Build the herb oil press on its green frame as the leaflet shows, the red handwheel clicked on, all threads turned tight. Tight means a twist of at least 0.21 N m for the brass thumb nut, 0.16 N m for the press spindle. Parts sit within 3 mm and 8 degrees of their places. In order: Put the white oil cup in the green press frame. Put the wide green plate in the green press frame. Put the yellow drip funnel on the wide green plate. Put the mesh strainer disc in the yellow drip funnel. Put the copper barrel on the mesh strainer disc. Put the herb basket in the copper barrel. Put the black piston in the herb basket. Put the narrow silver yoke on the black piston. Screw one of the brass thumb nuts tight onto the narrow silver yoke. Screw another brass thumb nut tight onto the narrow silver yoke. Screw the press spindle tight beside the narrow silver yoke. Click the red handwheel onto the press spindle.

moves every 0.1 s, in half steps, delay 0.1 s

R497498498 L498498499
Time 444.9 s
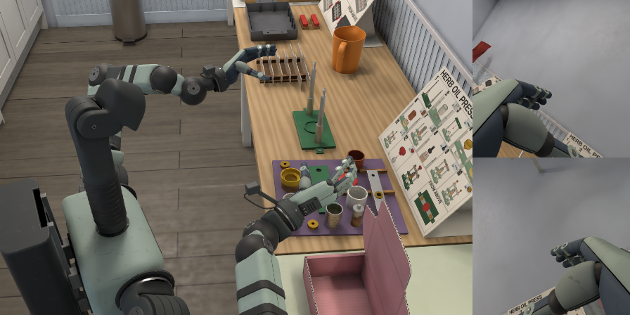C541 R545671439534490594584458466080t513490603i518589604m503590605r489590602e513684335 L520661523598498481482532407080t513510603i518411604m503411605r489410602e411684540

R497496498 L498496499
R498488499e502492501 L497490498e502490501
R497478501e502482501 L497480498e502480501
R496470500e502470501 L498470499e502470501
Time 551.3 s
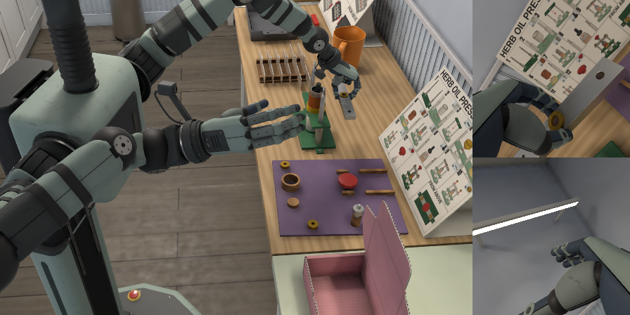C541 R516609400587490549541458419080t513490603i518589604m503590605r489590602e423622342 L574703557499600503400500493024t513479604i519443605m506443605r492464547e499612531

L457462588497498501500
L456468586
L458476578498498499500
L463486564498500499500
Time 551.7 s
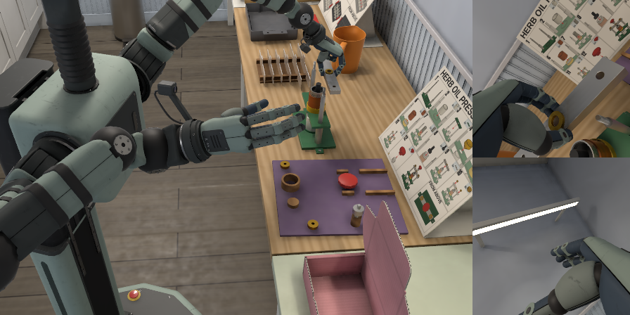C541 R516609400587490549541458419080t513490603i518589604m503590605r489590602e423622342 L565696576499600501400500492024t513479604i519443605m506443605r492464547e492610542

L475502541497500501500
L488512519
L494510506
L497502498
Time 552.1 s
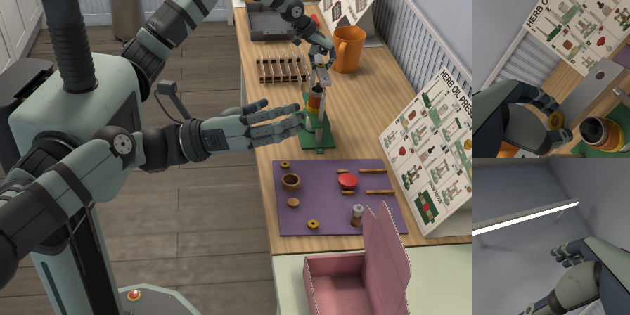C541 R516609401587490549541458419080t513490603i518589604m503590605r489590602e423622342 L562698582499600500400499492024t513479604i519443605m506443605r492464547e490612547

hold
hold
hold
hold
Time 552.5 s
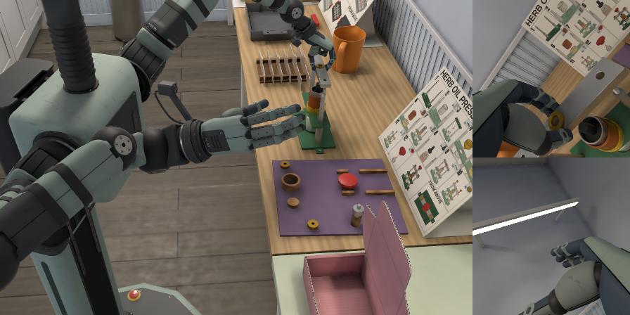C541 R516609400587490549541458419080t513490603i518589604m503590605r489590602e423621342 L562698582499600500400499492024t513479604i519443605m506443605r492464547e490612547

L497496498
L498494496
hold
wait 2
L497504498501498498500
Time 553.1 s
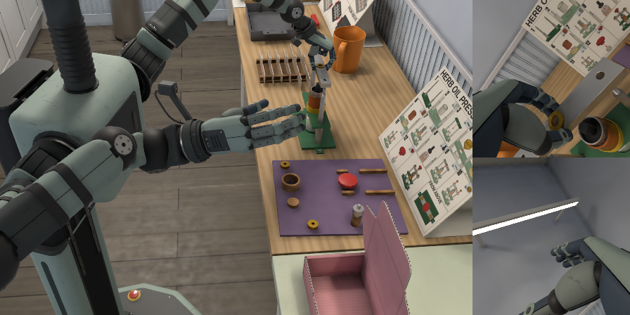C541 R516609400587490549541458419080t513490603i518589604m503590605r489590602e423621342 L562698581499600500400499492024t513479604i519443605m506443605r492464547e490611547

L497510498
L498506499499500497500
hold
hold
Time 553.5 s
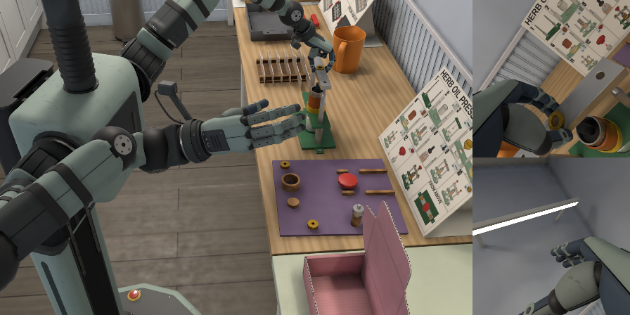C541 R516609400587490549541458419080t513490603i518589604m503590605r489590602e423621342 L562700581500600500400500492024t513479604i519443605m506443605r492464547e491612547

hold
L497496498
L497500498
L498506499
L498508499502500501500
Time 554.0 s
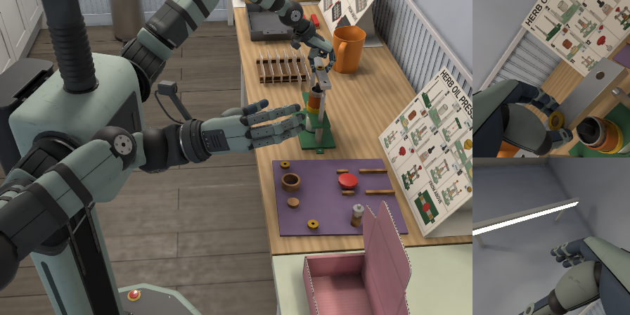C541 R516609400587490549541458419080t513490603i518589604m503590605r489590602e423621342 L562700581501600500400501492024t513479604i519443605m506443605r492464547e491613547

L498508499
L497506498
L497506498
L497508498
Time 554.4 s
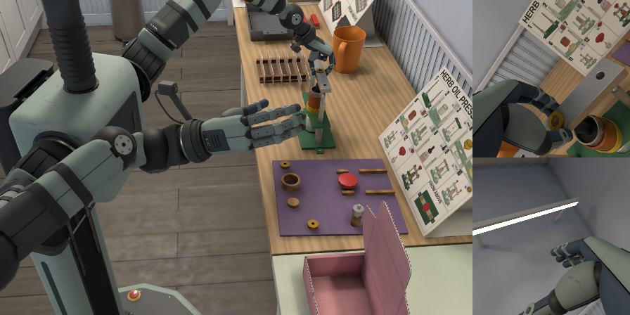C541 R516609400587490549541458419080t513490603i518589604m503590605r489590602e423621342 L562703582500600501400500492024t513479604i519443605m506443605r492464547e492614547

L497508498
L497508498
L497506498
L497506501
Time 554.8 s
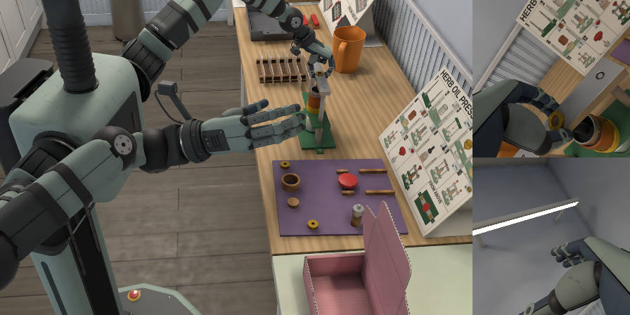C541 R516609400587490549541458419080t513490603i518589604m503590605r489590602e423621342 L562705581500600501400500492024t513479604i519443605m506443605r492464547e493615548

L497506501
L497506498
L497508498
L497508498
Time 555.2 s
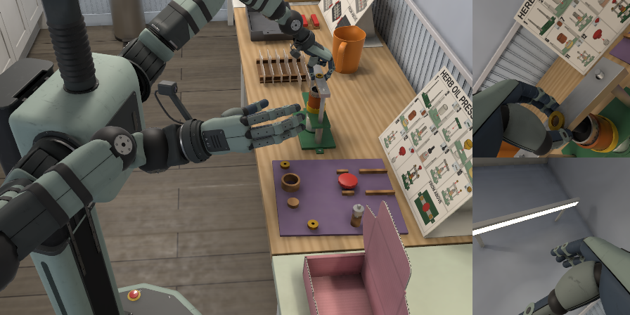C541 R516609400587490549541458419080t513490603i518589604m503590605r489590602e423621342 L562708582500600501400500492024t513479604i519443605m506443605r492464547e493617548

L498506499
hold
L497500498
hold
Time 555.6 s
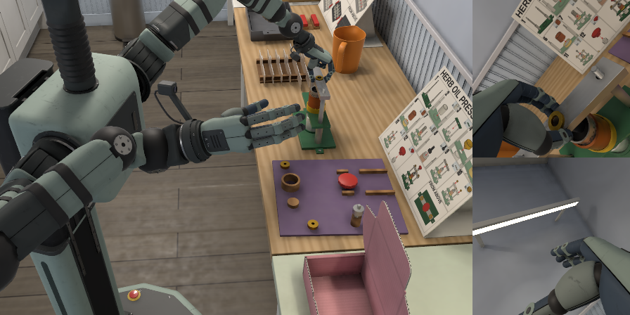C541 R516609400587490549541458419080t513490603i518589604m503590605r489590602e423621342 L562709582500600501400500492024t513479604i519443605m506443605r492464547e494617548

hold
L498496499
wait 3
L498498499t502479493i500511497m498510496
Lt500496500i500502500m500502500
Lt500501500i500499500m501500500
Li499499500m501499500
Li499499500
Lt500500499i500499500m500499500
Lt500503500i500496500m500496500
Lt500507500i500493500m499491500r500501503
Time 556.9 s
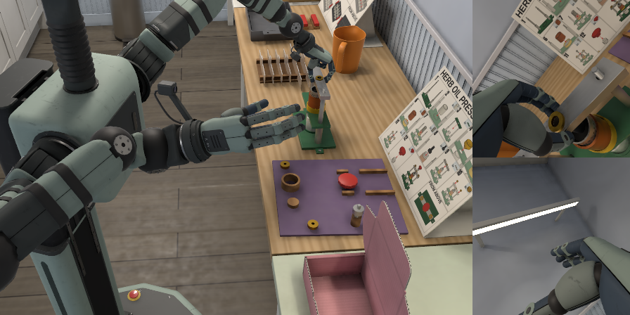C541 R516609400587490549541458419080t513490603i518589604m503590605r489590602e423621342 L562709582500600501400500492029t513482604i519441606m507441605r492464547e494617548

Lt500508500i500493500r500501504
Lt500504500m499496500r500501505
Lr500501505
Lr500501504
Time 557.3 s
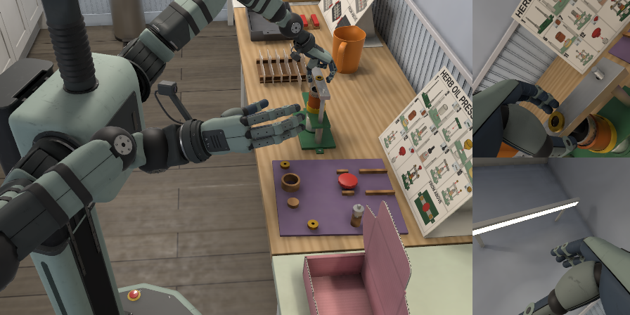C541 R516609400587490549541458419080t513490603i518589604m503590605r489590602e423621342 L562709582500600501400500492043t512489604i519434606m506433605r492465552e494617548

Lt500499500
Li501500500
Lr500500501
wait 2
L494482499
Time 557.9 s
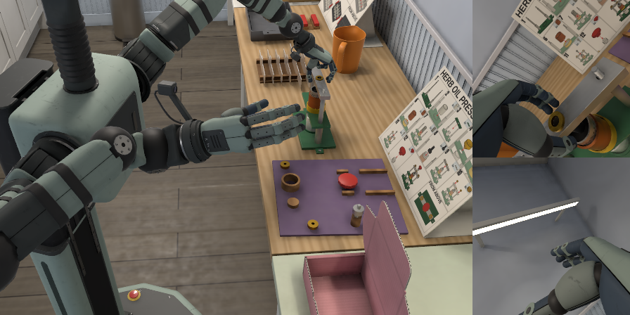C541 R516609400587490549541458419080t513490603i518589604m503590605r489590602e423621342 L562709582500600501400500492042t513488604i520433606m506433605r492466555e494617548

L492468495
L482460484501502498500
L468464468500504500500
L453482447500508500500
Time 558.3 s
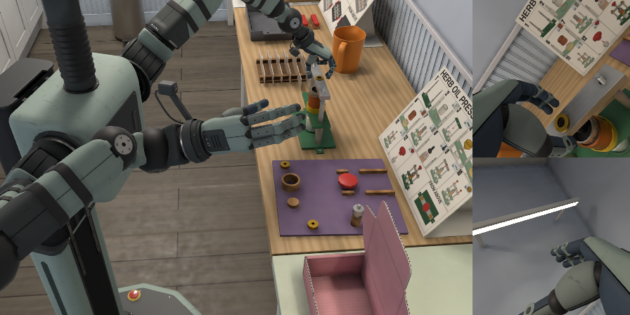C541 R516609401587490549541458419080t513490603i518589604m503590605r489590602e423621342 L560703580501600501400501493042t513488604i520433606m506433605r492466556e491610545

L442504431500510500500i500501500
L441522425500510500500
L446536424500512500500
L452546425499512502500
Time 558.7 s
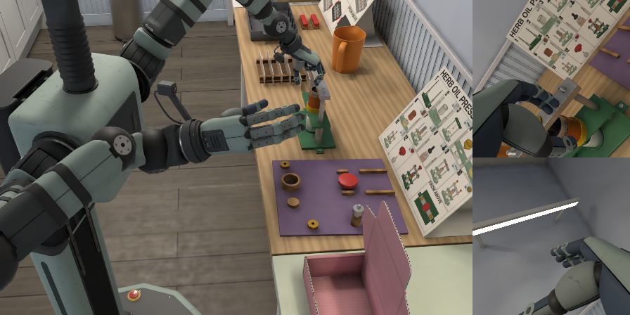C541 R516609400587490549541458419080t513490603i518589604m503590605r489590602e423621342 L548705565501600501400501500042t513488604i520434606m506433605r492466556e489604539

L456554428499510502500
L459560430500510500500
L464564433500512500500
L470568434499512502500
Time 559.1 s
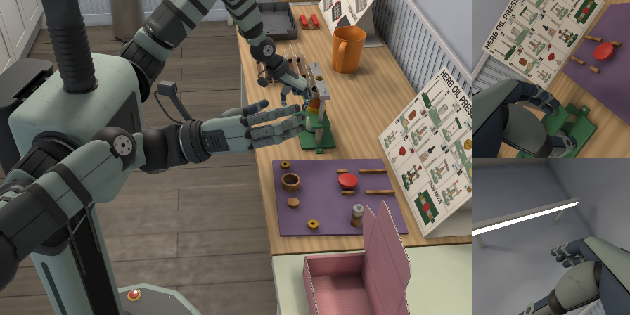C541 R516609400587490549541458419080t513490603i518589604m503590605r489590602e423621342 L539717549500600501400500508042t513488604i520434606m506433605r492466556e493608537

L475570437499510502500
L482570442500510500500
L487568449498510499500
L491556469
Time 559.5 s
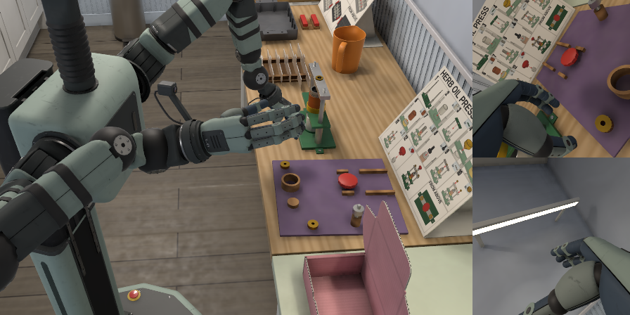C541 R516609400587490549541458419080t513490603i518589604m503590605r489590602e423621342 L535733536500600501401500516042t513488604i520434606m506433605r492466556e501619537

L495538485
L498518496
L498504499
hold
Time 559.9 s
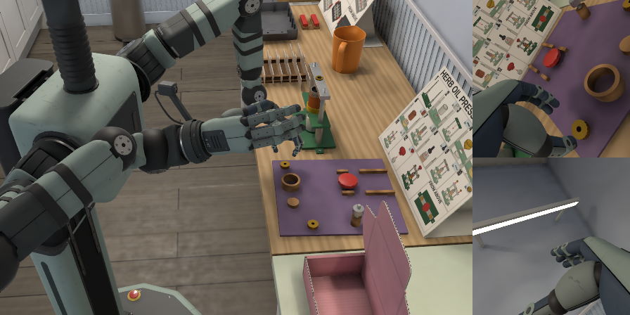C541 R516609400587490549541458419080t513490603i518589604m503590605r489590602e423621342 L535740533500600500402500517042t513488604i520434606m506433605r492466556e504624537

hold
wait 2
L499500502
hold
hold
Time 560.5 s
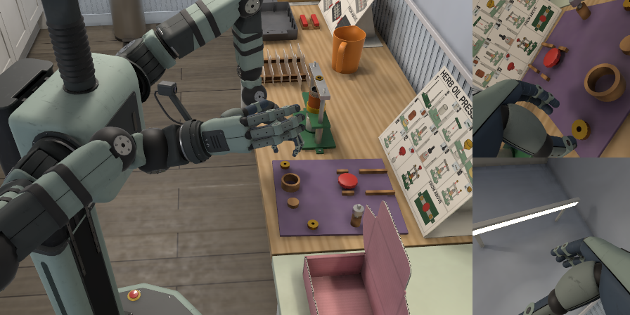C541 R516609400587490549541458419080t513490603i518589604m503590605r489590602e423621342 L535740533500600500402500517042t513488604i520434606m506433605r492466556e504624537

hold
L498516503502502501500
L500534504
L501544503
L501544503501500498500
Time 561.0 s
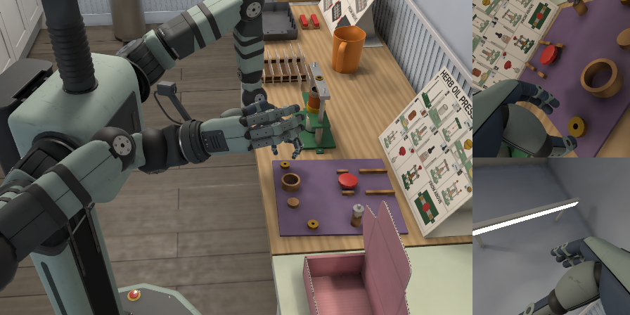C541 R516609400587490549541458419080t513490603i518589604m503590605r489590602e423621342 L535745534499600501402499518042t513488604i520434606m506433605r492466556e506630538

L499540502
L497532501
L496518500
L498506499
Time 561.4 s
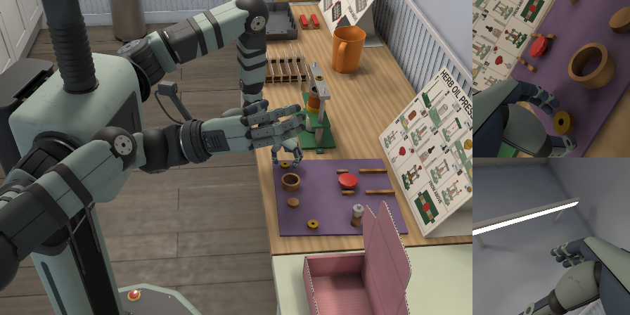C541 R516609400587490549541458419080t513490603i518589604m503590605r489590602e423621342 L535753534500600501402500518042t513488604i520434606m506433605r492466556e508637539

hold
Lt500498500i500503500m500502500
L497498501t500495500i500506500m500505500
hold
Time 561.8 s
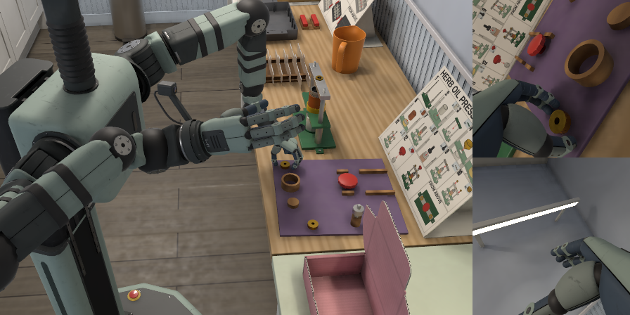C541 R516609400587490549541458419080t513490603i518589604m503590605r489590602e423621342 L535754534500600501402500518038t513486604i520437606m506435605r492466556e508637539

Lt500495500i500506500m500505500
Lt500496500i500506500m500505500
Lt500496500i500506500m500505500
Lt500496500i500506500m500505500
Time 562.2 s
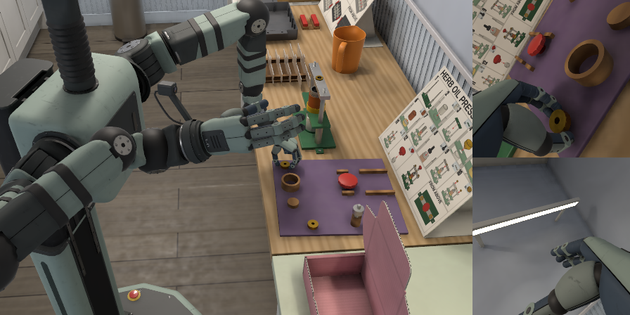C541 R516609400587490549541458419080t513490603i518589604m503590605r489590602e423621342 L535753534500600501402500518026t513481604i520444606m506441605r492466556e508637539

Lt500496500i500507500m500505500
Lt500501500i499501499m500505500
Lt500501500m500505500
Lt500497500i499505499m500501500
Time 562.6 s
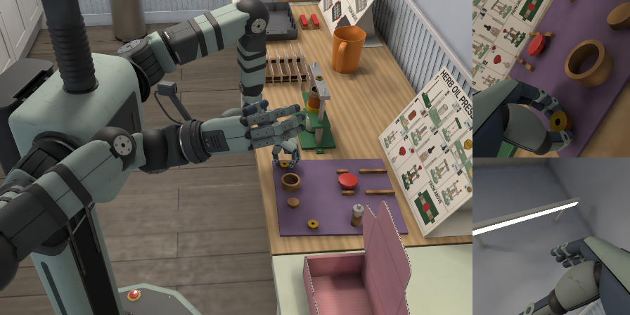C541 R516609400587490549541458419080t513490603i518589604m503590605r489590602e423621342 L535753534500600501402500518023t512482605i520446605m506446606r492466556e508637539

Lt501488498i499508499m500502499r500500499
Lt501482496i499510498m499505498r500500497
Lm499505497
Lt502483495i499511497m500506497
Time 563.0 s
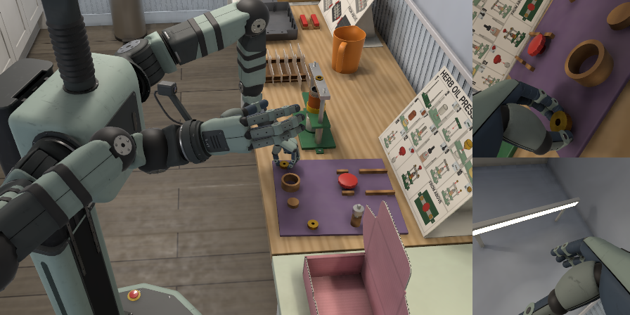C541 R516609400587490549541458419080t513490603i518589604m503590605r489590602e423621342 L535753534500600501402500518020t512480605i520447606m505447605r492466553e508637539

Lr500500498
Lt502484496r500500498
hold
Lr500500498
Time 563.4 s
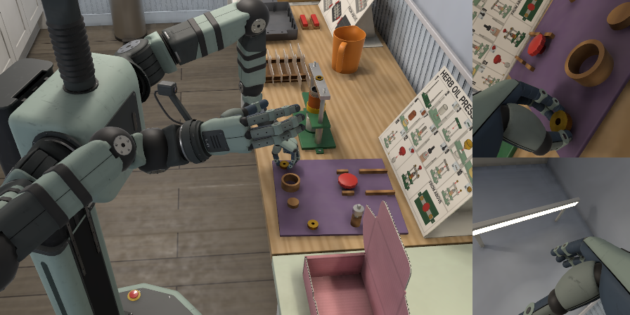C541 R516609400587490549541458419080t513490603i518589604m503590605r489590602e423621342 L535753534500600501402500518019t512480604i521448606m506447605r492466551e508637539

L498496499
L499480502
L499462506t503483496r500499498
L502450523500498500500
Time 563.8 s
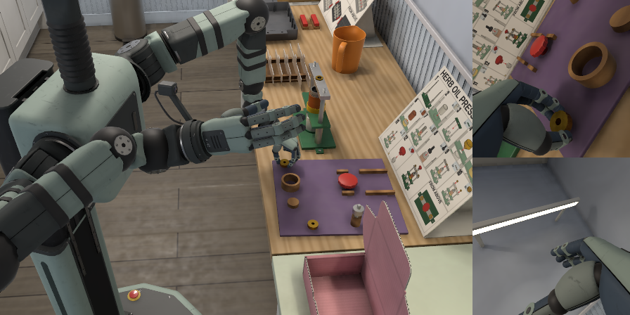C541 R516609400587490549541458419080t513490603i518589604m503590605r489590602e423621342 L535750535500600501402500518020t511480605i521448606m506447605r492466549e507633539

L509442543500494500500
L511434561500492500500
L513428574500492500500r500499499
L512424578500492500500
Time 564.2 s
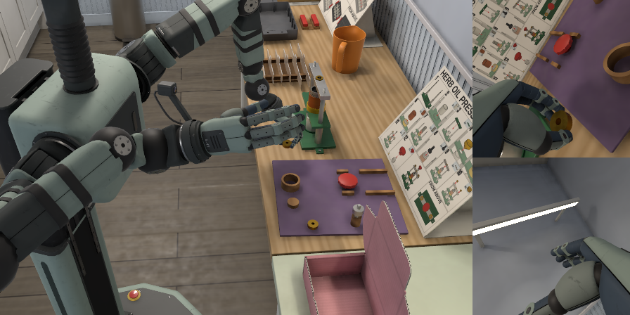C541 R516609400587490549541458419080t513490603i518589604m503590605r489590602e423621342 L538736547500600501401500513019t512480605i522448606m506447605r492465548e501622542

L512424578500490500500
L515426578500490500500
L517428579500490500500
L521430579500492500500t504483495i497511496
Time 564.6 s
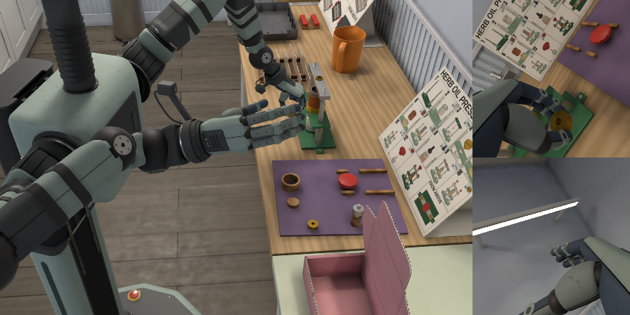C541 R516609400587490549541458419080t513490603i518589604m503590605r489590602e423622342 L541720564500600501400500506019t512480605i522448606m506447605r492464547e493613544

L525432581500492500500
L528434584500490500500
L534438582500490500500
L542444580501490498500
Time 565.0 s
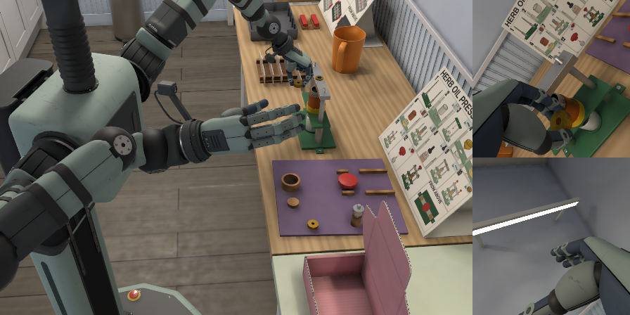C541 R516609400587490549541458419080t513490603i518589604m503590605r489590602e423622342 L548706582499600501400499499020t513480605i521447606m506447605r492464547e488611548

L547450579501490498500
L549460573500492500500
L546472562500494500500t502484496m499505499
L533492542503494499500
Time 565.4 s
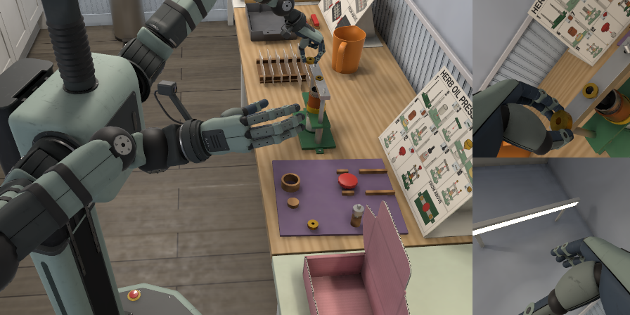C541 R516609400587490549541458419080t513490603i518589604m503590605r489590602e423622342 L559698598499600500400499493020t513480605i521447606m506447605r492464547e488619556

L516508519
L504508505m500505498
hold
hold
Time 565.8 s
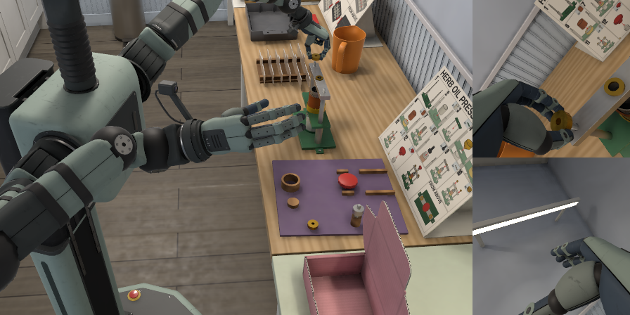C541 R516609400587490549541458419080t513490603i518589604m503590605r489590602e423622342 L561699601499600501400500492020t513480605i521447606m505448605r492464547e489622558

Lt501483496
hold
hold
hold
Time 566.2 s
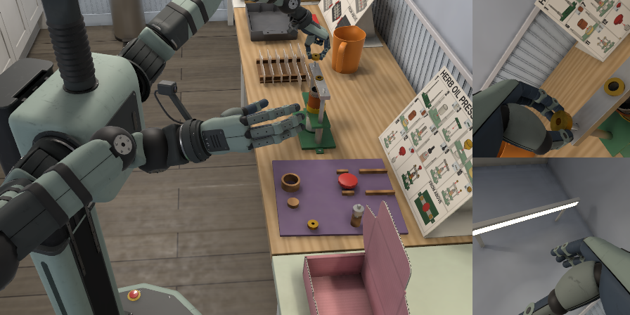C541 R516609401587490549541458419080t513490603i518589604m503590605r489590602e423621342 L561700601500600502400500492020t512480605i521447606m505448605r492464547e489622558

L496496495
hold
hold
hold
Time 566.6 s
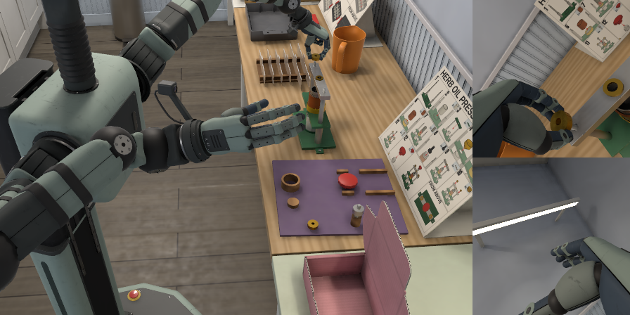C541 R516609400587490549541458419080t513490603i518589604m503590605r489590602e423622342 L561699600500600502400500492019t512480605i521447606m505448605r492464547e489622557

L498498499498500499500
L496502500
L494506499496500500500
L494506499
L496504500
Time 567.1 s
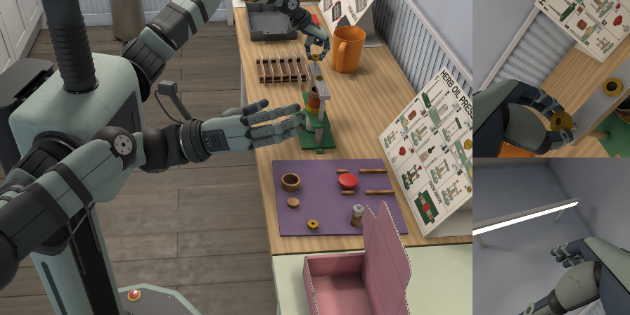C541 R516609400587490549541458419080t513490603i518589604m503590605r489590602e423622342 L561701600500600499400500492019t512480605i521447606m505448605r492464547e489623559

L498504499
L499504497
L498504499
L497504498
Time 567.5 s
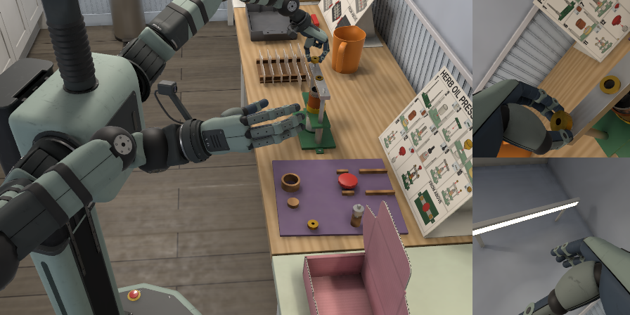C541 R516609400587490549541458419080t513490603i518589604m503590605r489590602e423622342 L561702600500600499400500492019t512480605i521447606m505448605r492464547e489624559

L497504498
L497504498
L497504498
L497504498
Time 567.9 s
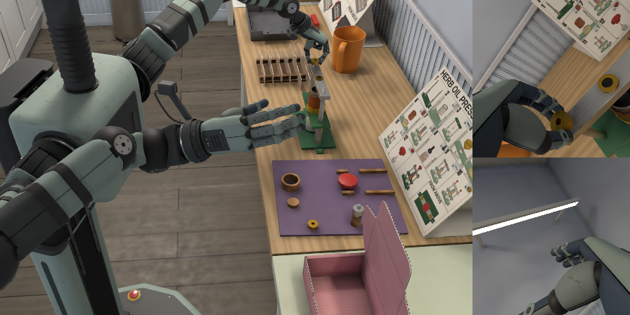C541 R516609400587490549541458419080t513490603i518589604m503590605r489590602e423622342 L561704600500600499400500492020t512480605i521447606m505448605r492464547e489625559

hold
L497496498
hold
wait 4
L495498497502500501500t502485496i498510497m500504498
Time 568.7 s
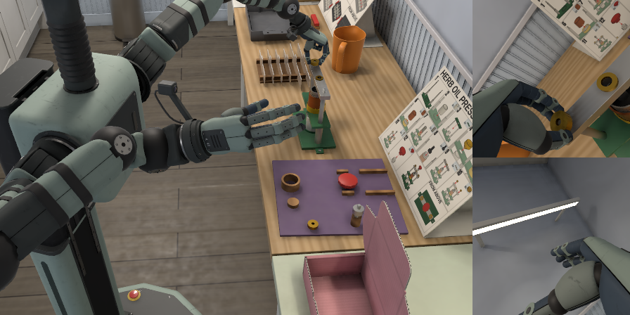C541 R516609401587490549541458419080t513490603i518589604m503590605r489590602e423622342 L561704600500600499400500492019t512480605i521448606m505447605r492464547e489625559

Lt501493499i499504499m500502499
L504500498502500501500t500501500i500500499m500501500
L512500500i500499500m500499500
L515500510
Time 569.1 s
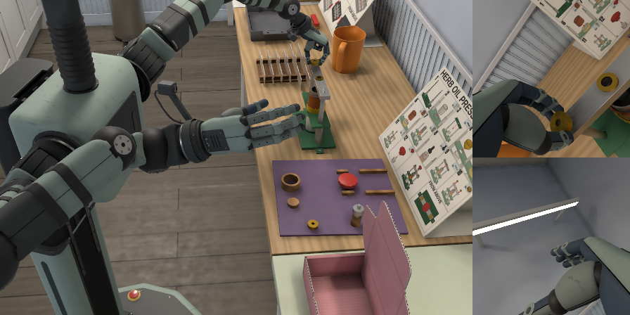C541 R516608400587490549541458419080t513490603i518589604m503590605r489590602e423622342 L562704600499600500400499492024t512484605i521448606m505448605r492464547e490626559

L516500519t500498499i500498500m500498500
L522500521t500497499i500498500m500497500
L528498512t501499499i500494500m500494500r500500501
L530496497t502500499i500489499m500491500r500501504
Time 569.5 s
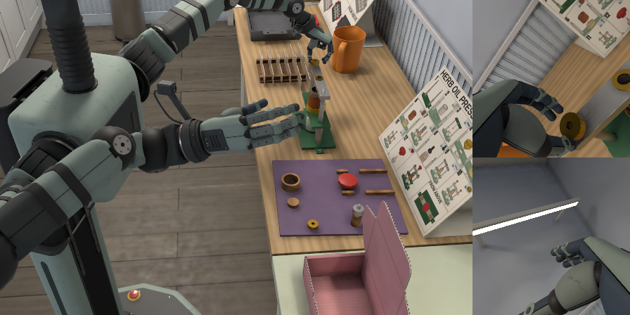C541 R516608401587490549541458419080t513490603i518589604m503590605r489590602e423622342 L566705604499600500400499492032t510488605i521444606m505444605r492464547e491633562

L527494484i499490499m500492500
L516494470t504498500i499494500r500501505
L506494464t507497500r500501504
L493494462t512498501m500499500r500501504
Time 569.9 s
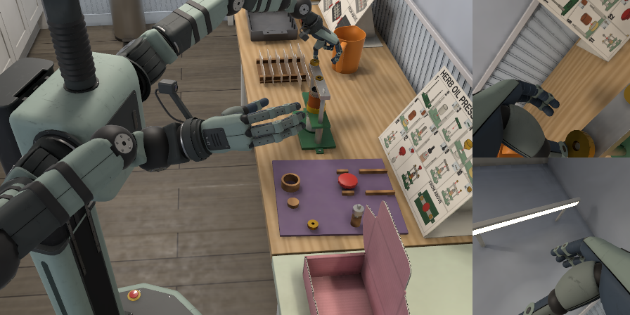C541 R516608401587490549541458419080t513490603i518589604m503590605r489590602e423622342 L570705602499600501400499492037t502485603i520435606m505436605r492466553e493633560

L480496464t516502502
L465498476t516508502
L459500498t510511502
L469498516t500505500
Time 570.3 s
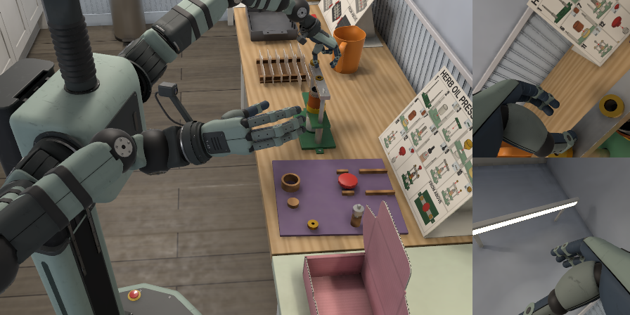C541 R516609399587490549541458419080t513490603i518589604m503590605r489590602e423622342 L565704596499600501400499492039t519487604i520435606m505436605r492466555e492626557

L481502526t495500500
L496502528t493498500
L507500526
L517496518t496496500
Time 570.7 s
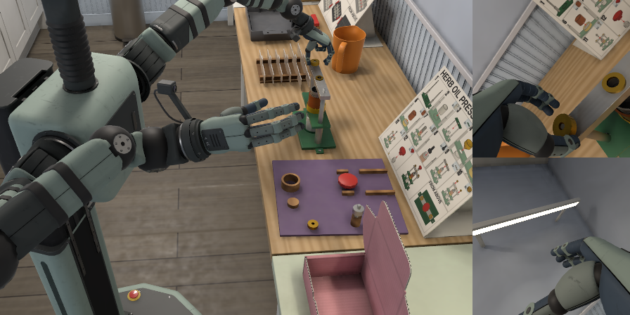C541 R516608401587490549541458419080t513490603i518589604m503590605r489590602e423621342 L564705603499600500400499492043t515491605i520435606m505436605r492466555e490629561

L524496510t496494500
L527496498t498492499
L527496484t500491499
L518496471t503492499
